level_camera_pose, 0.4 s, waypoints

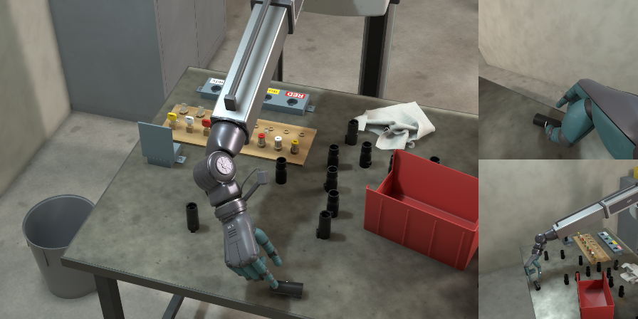R 39 1142 969, 61 79 -11, -17 0 -99, 21, tips 15 20 122, 15 75 123, 6 36 87, -9 31 78, -18 32 70. Base. Camera 1192, -2 66 75, 100 3 0
R510786492561579489483500401021t500500500i500500500m500500500r500500500l500500500 B500500500

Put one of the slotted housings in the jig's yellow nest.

R510789492560579489483500401015t500503500i500490499m500500499r500500499l500500499
